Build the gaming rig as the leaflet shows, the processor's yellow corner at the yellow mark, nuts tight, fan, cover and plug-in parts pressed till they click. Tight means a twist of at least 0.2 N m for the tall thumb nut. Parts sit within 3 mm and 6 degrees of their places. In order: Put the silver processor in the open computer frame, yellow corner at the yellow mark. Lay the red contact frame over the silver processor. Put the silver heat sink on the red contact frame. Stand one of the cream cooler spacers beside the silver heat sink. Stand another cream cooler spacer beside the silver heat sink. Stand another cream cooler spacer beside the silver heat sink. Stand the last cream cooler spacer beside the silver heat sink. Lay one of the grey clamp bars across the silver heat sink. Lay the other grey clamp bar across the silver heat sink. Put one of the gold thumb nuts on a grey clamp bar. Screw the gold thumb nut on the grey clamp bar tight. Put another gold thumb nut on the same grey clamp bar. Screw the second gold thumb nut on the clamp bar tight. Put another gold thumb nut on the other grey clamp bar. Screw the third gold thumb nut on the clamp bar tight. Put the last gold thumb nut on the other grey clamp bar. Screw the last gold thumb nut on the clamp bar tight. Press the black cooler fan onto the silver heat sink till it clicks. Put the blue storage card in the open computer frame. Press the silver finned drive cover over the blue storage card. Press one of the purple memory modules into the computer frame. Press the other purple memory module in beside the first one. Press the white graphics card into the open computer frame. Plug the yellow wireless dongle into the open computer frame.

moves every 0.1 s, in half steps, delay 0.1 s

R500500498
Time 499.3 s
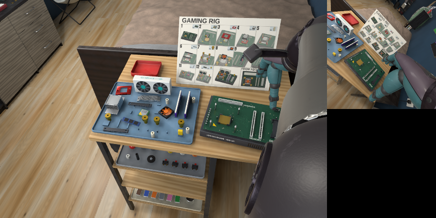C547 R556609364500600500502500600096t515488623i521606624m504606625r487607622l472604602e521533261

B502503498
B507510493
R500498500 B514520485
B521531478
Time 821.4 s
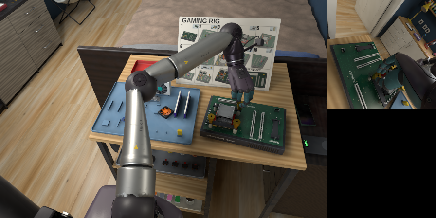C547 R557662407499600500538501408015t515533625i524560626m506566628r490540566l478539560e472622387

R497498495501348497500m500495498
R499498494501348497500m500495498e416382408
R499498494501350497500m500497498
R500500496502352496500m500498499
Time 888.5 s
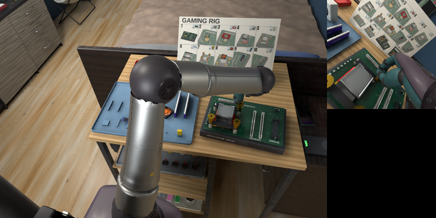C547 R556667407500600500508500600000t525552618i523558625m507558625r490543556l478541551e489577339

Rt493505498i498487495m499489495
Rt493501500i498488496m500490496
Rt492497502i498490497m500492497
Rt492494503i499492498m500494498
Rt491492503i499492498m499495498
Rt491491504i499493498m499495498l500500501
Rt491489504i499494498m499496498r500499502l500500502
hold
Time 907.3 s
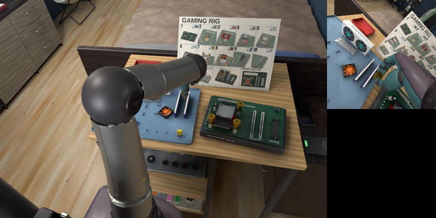C547 R510660419498600502500498600016t515530624i523562626m506560624r490543556l478542551e473569323

R629504473
R605512476501500502500
R576518482
R542514488
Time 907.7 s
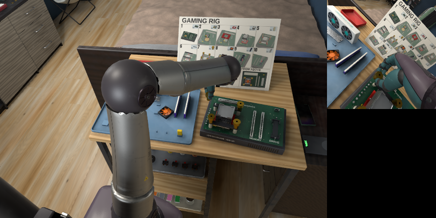C547 R532660415497600502500498600016t515530624i523562626m506560624r490543556l478542551e479572331

hold
Rm500495498
hold
hold
hold
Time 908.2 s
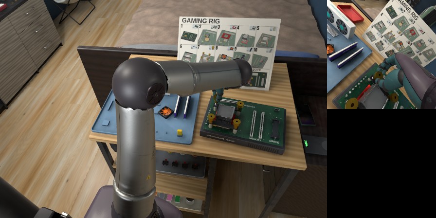C547 R537662413496600502500498600016t515531624i523562626m506560625r490543556l478542551e482573333

hold
R497500499
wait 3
R501502497
R501504497
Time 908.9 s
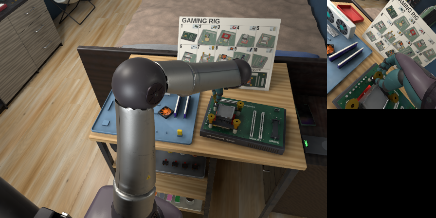C547 R537663414496600502500498600016t515531624i523562626m506560625r490543556l478542551e482573333

R501508497
R499508498
R499508498
R499506498
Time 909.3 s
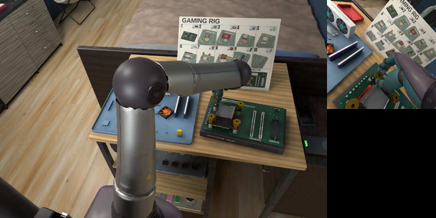C547 R537664414496600502500498600016t515531624i523562626m506560625r490543556l478542551e483573333

R501510497
R501512497
hold
R499504498
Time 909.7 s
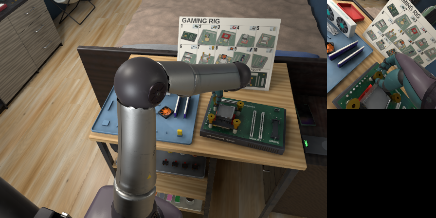C547 R537665413496600502500498600016t515531624i523562626m506560625r490543556l478542551e483573334

hold
hold
R498502497501540502500
R498502497501576502500
R497502495500598500500t501517495m499496499
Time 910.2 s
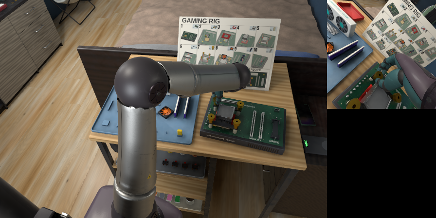C547 R537666414496600502504498600016t514531624i523562625m506560625r490543556l478542551e483573334

R498502497500594500500
R498504497500588500500e418502519
R498504497500584500500
R498504497499582498500t504516495
